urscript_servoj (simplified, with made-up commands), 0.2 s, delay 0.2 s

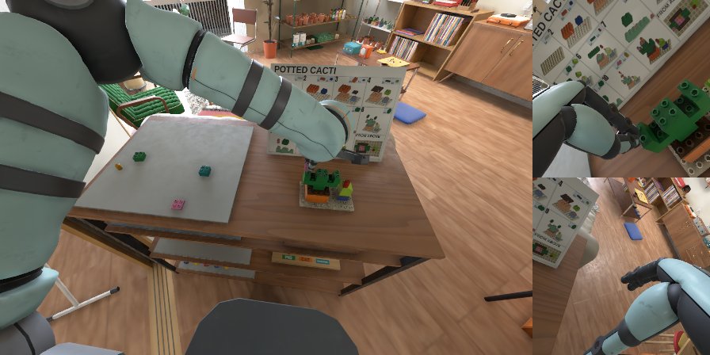R joints 112 96 -66 107 -132 124 -164, 448 -369 377, -8 3 -100, 90 -42 -8, 81, tips 13 -10 103, 18 89 104, 3 90 105. L joints 126 28 -104 101 97 -76 127, 485 -59 145, -1 0 -100, -100 0 1, 2, tips 13 -29 104, 19 -37 104, 6 -51 106. Torso joints 230. Base. Head 7 43. Camera 148 7 499, 62 9 -78, 12 -99 -2
right: servoj([1.9565, 1.6837, -1.1544, 1.8623, -2.3121, 2.1609, -2.8674])
right: rq_move(0)
right: set_thumb([0.013, -0.010, 0.103])
right: set_index([0.018, 0.089, 0.104])
right: set_middle([0.003, 0.090, 0.105])
left: servoj([2.1918, 0.4835, -1.8233, 1.7645, 1.6857, -1.3199, 2.2200])
left: rq_move(249)
left: set_thumb([0.013, -0.029, 0.104])
left: set_index([0.019, -0.037, 0.104])
left: set_middle([0.006, -0.051, 0.106])
set_torso([0.230])
set_base([0.000, 0.000, 0.0000])
set_head([0.1218, 0.7478])

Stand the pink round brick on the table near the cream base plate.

right: servoj([1.9557, 1.6850, -1.1540, 1.8621, -2.3107, 2.1595, -2.8676])
left: servoj([2.1786, 0.4736, -1.8303, 1.7638, 1.6602, -1.3121, 2.2354])
left: rq_move(255)
left: set_thumb([0.013, -0.040, 0.101])
left: set_index([0.019, -0.037, 0.103])
left: set_middle([0.005, -0.043, 0.102])
set_head([0.1229, 0.7476])
